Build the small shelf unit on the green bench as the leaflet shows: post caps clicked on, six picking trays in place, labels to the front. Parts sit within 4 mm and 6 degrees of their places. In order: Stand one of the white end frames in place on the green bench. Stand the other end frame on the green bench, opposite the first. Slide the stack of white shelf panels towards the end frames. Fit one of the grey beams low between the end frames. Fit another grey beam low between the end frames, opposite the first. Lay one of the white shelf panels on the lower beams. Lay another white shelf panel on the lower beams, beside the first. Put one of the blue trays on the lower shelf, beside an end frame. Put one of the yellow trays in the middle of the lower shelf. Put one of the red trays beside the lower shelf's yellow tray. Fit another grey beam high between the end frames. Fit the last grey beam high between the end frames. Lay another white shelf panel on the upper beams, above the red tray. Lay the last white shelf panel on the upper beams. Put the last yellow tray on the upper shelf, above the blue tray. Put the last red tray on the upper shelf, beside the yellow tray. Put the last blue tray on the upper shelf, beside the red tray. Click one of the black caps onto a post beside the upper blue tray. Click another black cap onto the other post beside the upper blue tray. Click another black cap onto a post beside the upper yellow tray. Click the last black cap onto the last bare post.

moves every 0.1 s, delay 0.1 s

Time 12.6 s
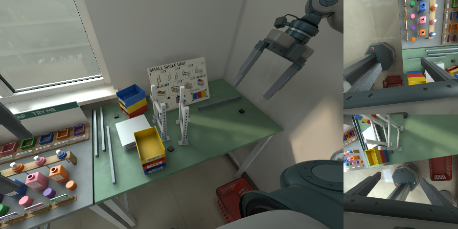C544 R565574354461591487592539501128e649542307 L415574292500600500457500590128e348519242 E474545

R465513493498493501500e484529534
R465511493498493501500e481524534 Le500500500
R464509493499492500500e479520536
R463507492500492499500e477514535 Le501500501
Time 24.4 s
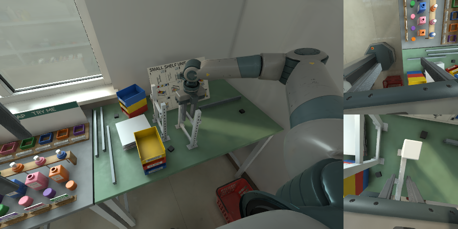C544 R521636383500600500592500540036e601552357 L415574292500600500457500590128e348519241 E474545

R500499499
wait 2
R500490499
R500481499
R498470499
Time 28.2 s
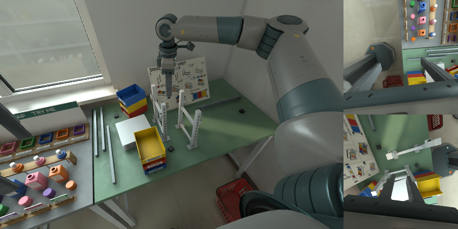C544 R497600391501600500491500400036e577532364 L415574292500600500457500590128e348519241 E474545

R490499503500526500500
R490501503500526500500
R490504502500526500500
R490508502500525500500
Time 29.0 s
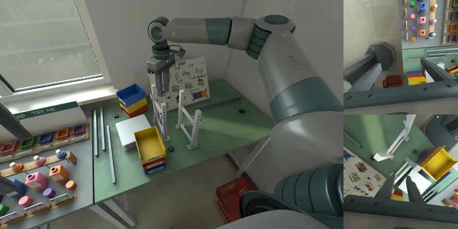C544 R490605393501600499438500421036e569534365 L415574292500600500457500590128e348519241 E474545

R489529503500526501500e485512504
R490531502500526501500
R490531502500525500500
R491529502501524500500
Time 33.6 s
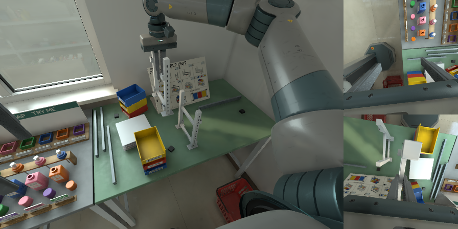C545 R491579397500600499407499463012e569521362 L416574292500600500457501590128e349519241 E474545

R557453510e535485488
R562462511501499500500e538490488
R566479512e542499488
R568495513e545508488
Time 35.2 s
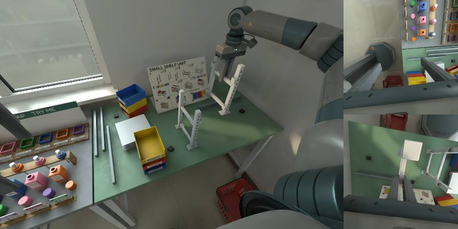C545 R569602413499600500408499461012e619539344 L415574292500600500457500590128e348519241 E474545

R560539510e515515490
R560539510e513512490
R559539510
R559539510500499499500
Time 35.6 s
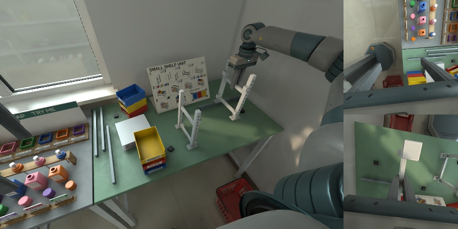C545 R588616417499600500408499461012e624544340 L415574292500600500457500590128e348519241 E474545

R557538510
R554538509
R541533506
R525527503
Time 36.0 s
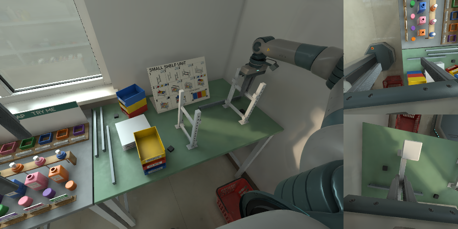C545 R605629421500600499408499460012e625549339 L415574292500600500457500590128e348519241 E474545

R511516501
R503506499501500500500
hold
hold
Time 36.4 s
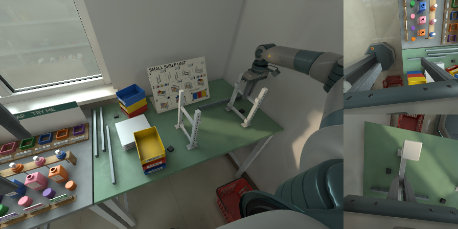C545 R608634421500600500408500460012e626550339 L415574292500600500457500590128e348519241 E474545

hold
hold
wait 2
R498495499
hold
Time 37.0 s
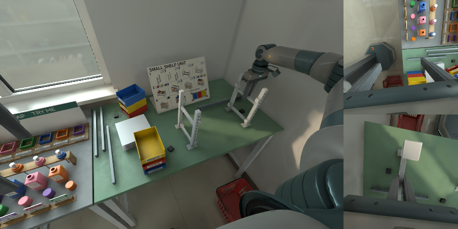C545 R608634421500600500408500460012e626550339 L415574292500600500457500590128e348519241 E474545

hold
R499496498
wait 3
R499498498
R499500498
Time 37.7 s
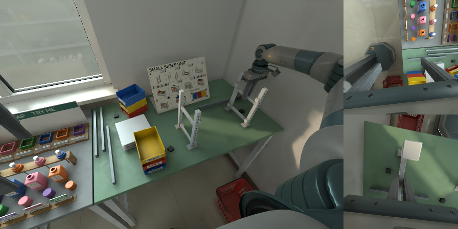C545 R608634421500600500408500460012e626550339 L415574292500600500457500590128e348519241 E474545

R499501498
R499501498
R499500498500500499500
hold
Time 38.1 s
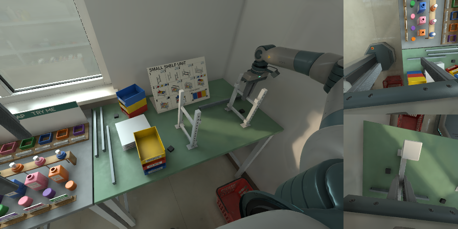C545 R608635421500600500408500460012e625551339 L415574292500600500457500590128e348519241 E474545

hold
hold
R499498498
R499499498500500501500
R499501498
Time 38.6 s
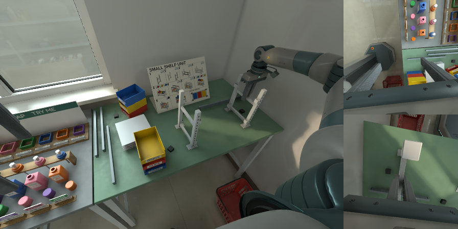C545 R608636421500600500408500460012e625551339 L415574292500600500457500590128e348519241 E474545

hold
R499500498
R499500498500500500500
hold
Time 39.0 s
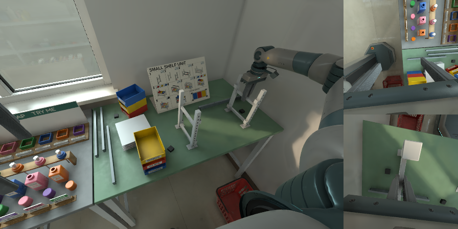C544 R608636421500600500408500460012e625551340 L415574292500600500457500590128e348519241 E474545

hold
R500497499
hold
hold
hold
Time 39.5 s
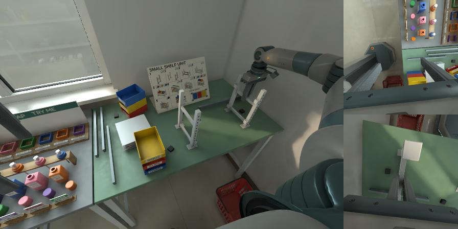C544 R608636421500600500408500460012e625551339 L415574292500600500457500590128e348519241 E474545

hold
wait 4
R499498498500500500524
hold
hold
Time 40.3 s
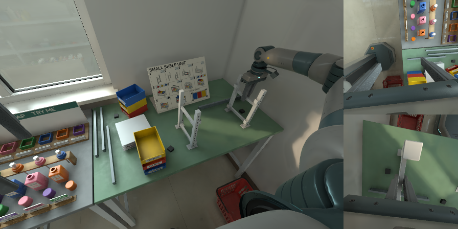C544 R608636422500600500408500460036e625551339 L415574292500600500457500590128e348519241 E474545

hold
hold
hold
hold
R499491498 L500505504
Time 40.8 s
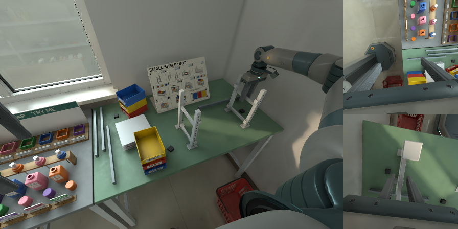C544 R608636421500600500408500460036e625551340 L415574292500600500457500590128e348519241 E474545

R498483498 L501513512501500500492
R494471497 L502525525
R490463495500498500500 L503535536500499500486
R484462493500491500500 L504543544500499500500
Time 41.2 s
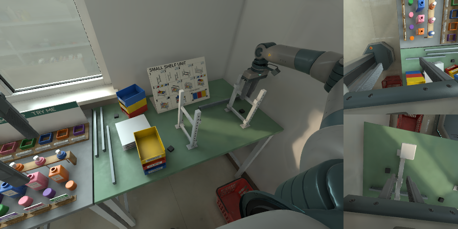C544 R606629421500600500408500460036e626549339 L416581299500600500457500590114e349522247 E474545

R480466491500484500500 L505547548501499500493
R474472490500479500500 L505549549e513525538
R471476488500477500500 L505549550501500500494
R468479487499476500500 L505549550
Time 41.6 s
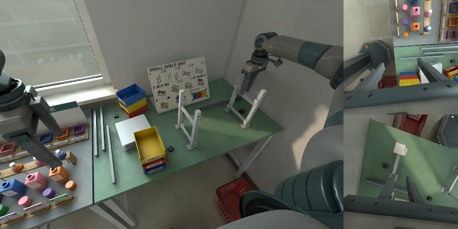C544 R599619418500600500418500443036e627547337 L417596315500600499456501590101e353530259 E474545

R466480486499475500500 L505549550501500500494
R465480486500475500500 L504549550502499500500
R464481486500475500500 L504549550502499499494
R464480486500476500500e492491507 L504549550
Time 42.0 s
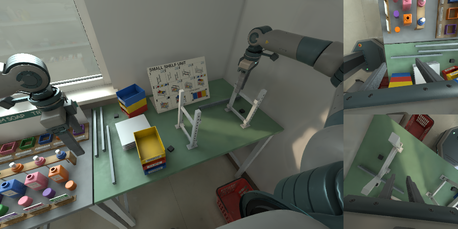C545 R588613414500600500437500422036e627545337 L419612331501600499455501589089e358540271 E474545

R464480486500476500500 L505549551502500500493
R464480486499476500500 L505549551502500500500
R465481485499475500500 L505549551502499500500
R465481486499475500500 L505548551
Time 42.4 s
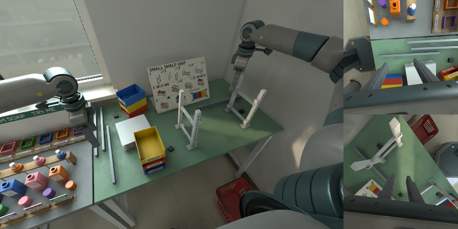C545 R577608410501600500460500408036e625542339 L421628348501600499455501589082e367550282 E474545

R465481485500475500500 L504548551
R464481486500476501500 L505547550
R465481486500476501500 L504545547502500500497
R465481486500476500500 L504537539
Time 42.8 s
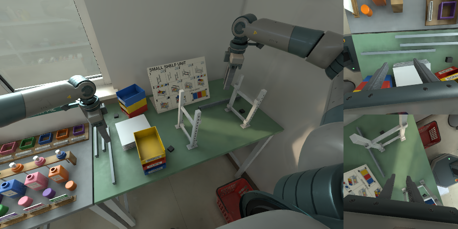C545 R566602406500600500487500401036e622540341 L422644364501600500454501589079e378560292 E474545

R464480486500476500500e483488512 L502528529502499500500
R464480485500476500500 L501516517
R464480485499475500500
R464481485500475500500
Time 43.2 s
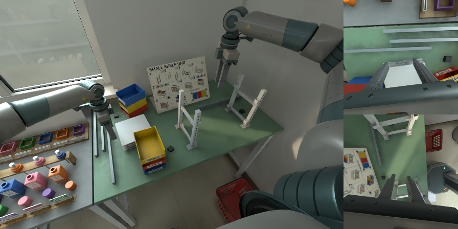C545 R554596402500600500514500401036e617537344 L423651371502600500454500589079e385565296 E474545

R465482486500476500500
R468483488500478501500
R474485490500482501500
R483490492499488500500
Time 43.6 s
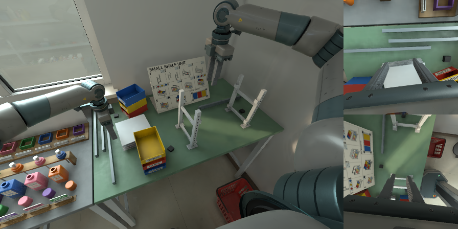C545 R544591398500600500539500408036e612534348 L423651372501600501454500589079e385565296 E474545

hold
R496497497
hold
hold
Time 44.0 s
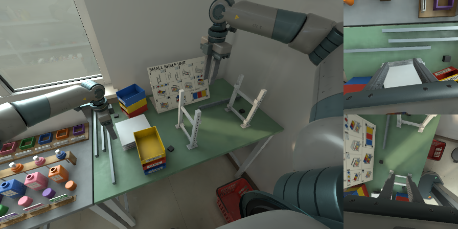C545 R542590397500600500544499410036e611533349 L423651372501600501454500589079e385565296 E474545

hold
hold
hold
R500499498 L499499499
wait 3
L500506499
L500514499500501500500
L500524499
